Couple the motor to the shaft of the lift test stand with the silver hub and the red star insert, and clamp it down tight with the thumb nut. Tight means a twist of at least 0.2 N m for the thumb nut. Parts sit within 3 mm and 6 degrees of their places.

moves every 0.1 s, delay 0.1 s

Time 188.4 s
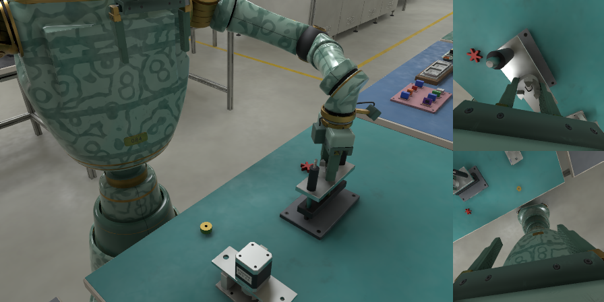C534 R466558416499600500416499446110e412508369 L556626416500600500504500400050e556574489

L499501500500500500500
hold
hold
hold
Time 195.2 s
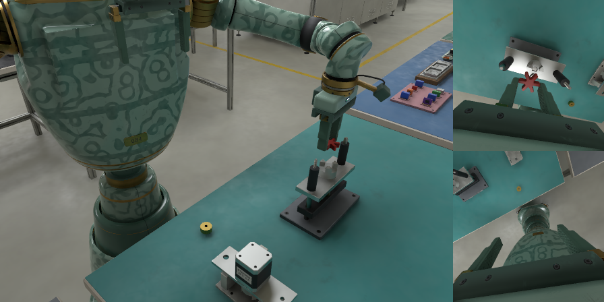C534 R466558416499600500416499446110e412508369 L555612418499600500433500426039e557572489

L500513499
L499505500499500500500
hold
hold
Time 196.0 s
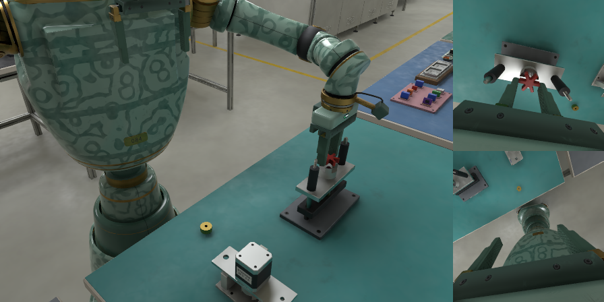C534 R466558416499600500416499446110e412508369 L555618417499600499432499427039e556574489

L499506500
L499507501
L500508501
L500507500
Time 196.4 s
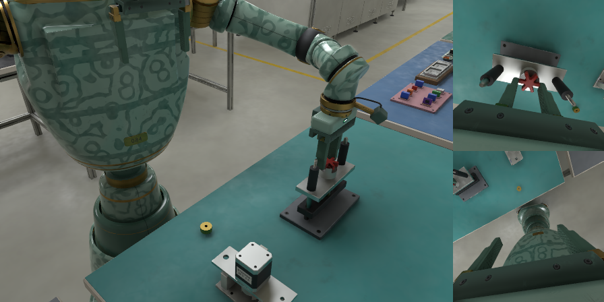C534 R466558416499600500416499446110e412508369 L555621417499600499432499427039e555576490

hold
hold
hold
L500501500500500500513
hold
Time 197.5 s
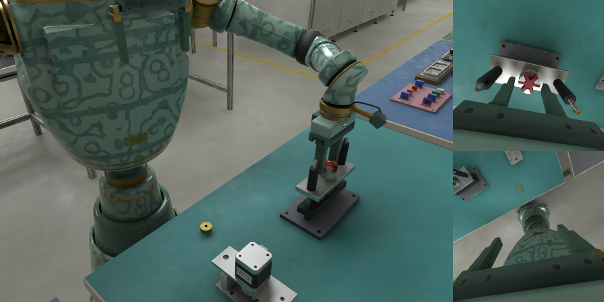C534 R466558416499600500416499446110e412508369 L555623417499600499432499427052e555577490

L499479500500499500500
L495466496500496500500
L491458490500492500504
L484460479500484500500
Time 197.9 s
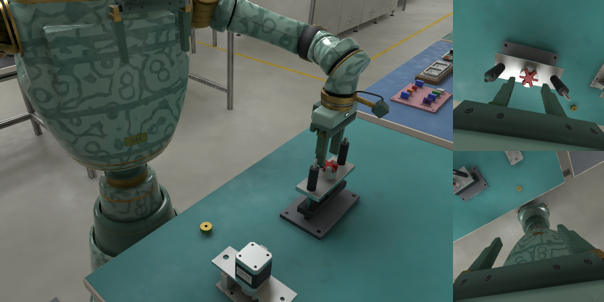C534 R466558416499600500416499446110e412508369 L555614417499600499434499425052e557572489

L477469469501477500503
L472481461501471500500
L469492457500468500504
L468500456500467500500
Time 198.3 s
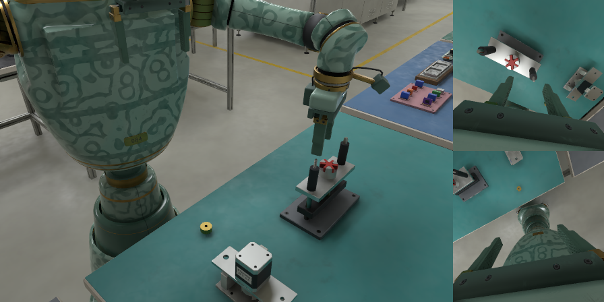C534 R466558416499600500416499446110e412508369 L544601402500600500466500406063e556561470

L468503456499467500504
L468504455499467500500
L468505455499467500504
L468505455499467500500
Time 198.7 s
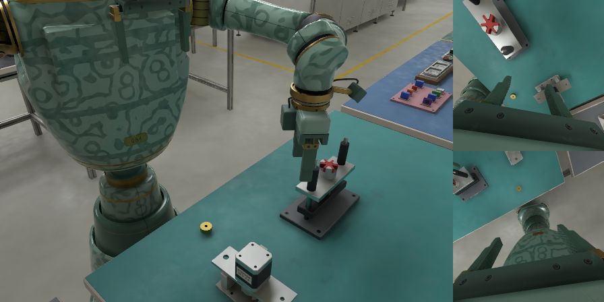C534 R466558416499600500416499446110e412508369 L532602386500600501507501400067e550558455

L468505455499467500503
L469507456499468500500
L470513458499470500500
L477525467498476499500
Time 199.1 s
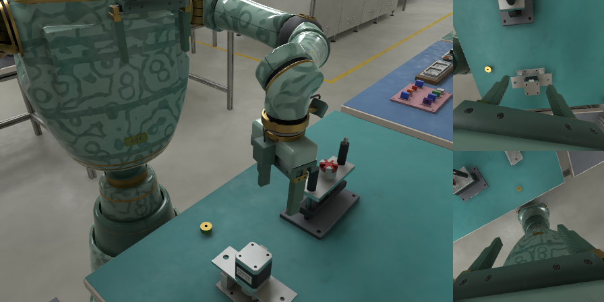C534 R466558416499600500416499446110e412508369 L517605365500600502557501418074e531555433

L484535477498483499500
L492533488498491500500
L497525496
L500514500
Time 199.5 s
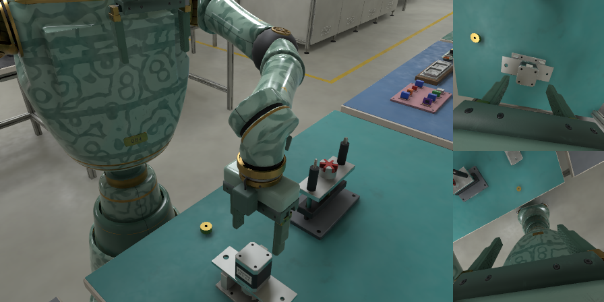C534 R466558416499600500416499446110e412508369 L511618356500600501574500433074e523561428

L500505500
L500501500500500500500
hold
hold
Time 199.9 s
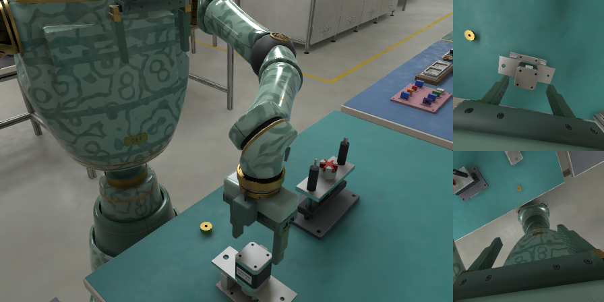C534 R466558416499600500416499446110e412508369 L511620356500600501574500432074e522562428

L499509501500500500497
L498519501500500501496
L497529501
L498532501
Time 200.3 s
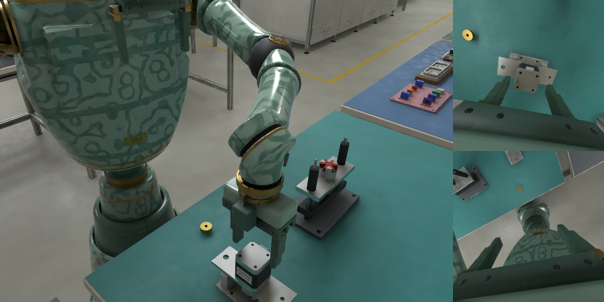C534 R466558416499600500416499446110e412508369 L510626356499600501574501432070e521566428

L499529501
L499520500
L499509500
hold
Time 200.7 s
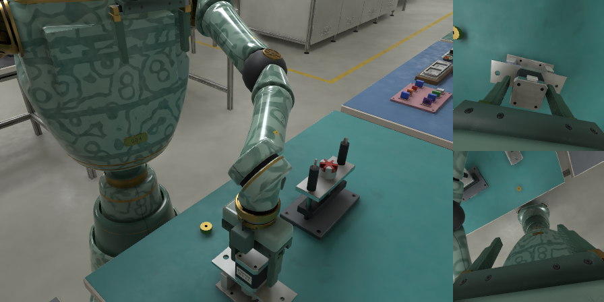C534 R466558416499600500416499446110e412508369 L510637357499600501574502432070e518570428

hold
L500500500500500500460
L500500500500500500460
L500499500500500500460
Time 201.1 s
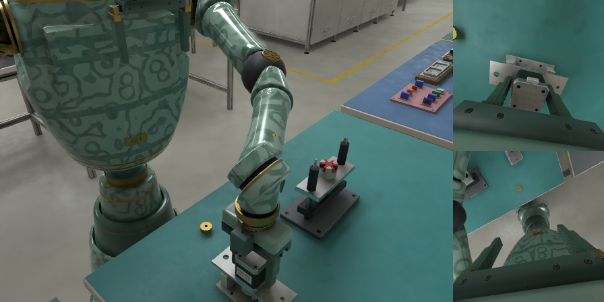C534 R466558416499600500416499446110e412508369 L510637357499600501574501432050e518570428

L500499500500500500490
L500499500500500500490
L500499500500500500490
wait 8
L499489501
L500478503500501500500
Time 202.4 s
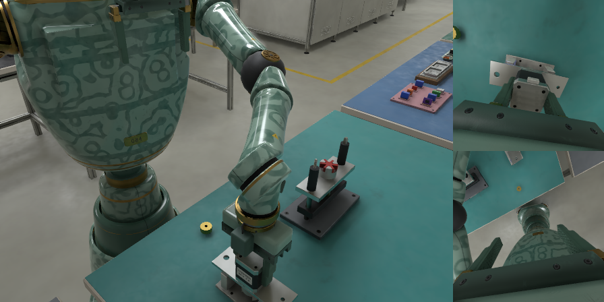C534 R466558416499600500416499446110e412508369 L510637357499600501574502432050e519570428

L504464507500505500500
L509455514500510500500
L516455523500517500500
L523462531500522500500
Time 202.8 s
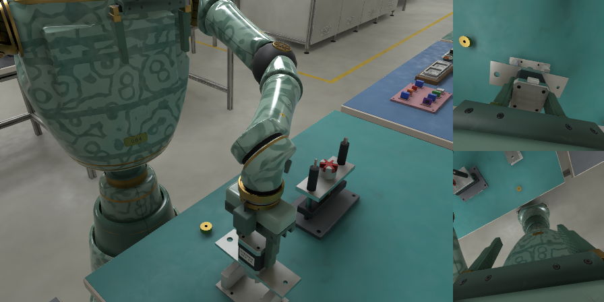C534 R466558416499600500416500446110e412508369 L513622360499600501566501425050e529564433

L527467536500526500500
L527468538500527500500
L527468538501528500500
L527469537501528500500
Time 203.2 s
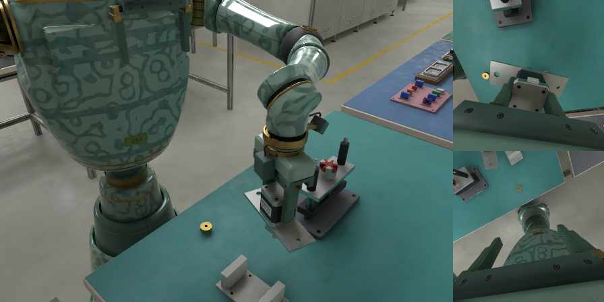C534 R466558416499600500416500446110e412508369 L524610375500600500534500406050e544560447

L528469537500528500500
L528469537500527500500
L528468538500527500500
L527468538500528500500
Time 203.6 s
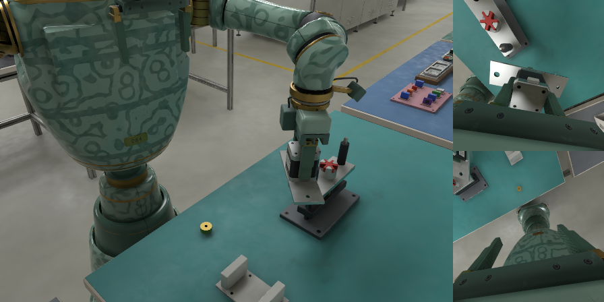C534 R466558416499600500416500446110e412508369 L536598390500600500494500400050e554556462

L528469538500528500500
L528471537500528500500
L529483538500529500500
L528498538500529500500
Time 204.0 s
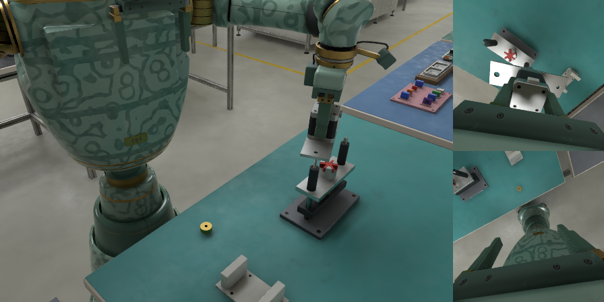C534 R466558416499600500416500446110e412508369 L549587406500600500455500411050e559553477

L521518528500521500500
L512531516500512500500
L504531507500506500500
L501521503
